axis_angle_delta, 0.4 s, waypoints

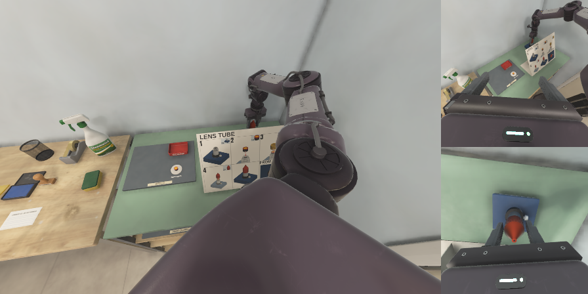R 380 -692 103, 0 0 -100, -52 -86 0, 49. L 488 108 564, 12 -81 -57, -99 -9 -7, 110. Base. Head -50 51. Camera 105 -61 706, 41 -49 -77, -77 -64 0

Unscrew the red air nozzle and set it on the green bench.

right position: 0.0 0.1 0.0; rotation: 0.00 0.00 -1.00 50.9
left position: 0.0 0.1 0.0; rotation: -0.62 -0.67 0.41 0.1
base: 0.0 0.0 0.0
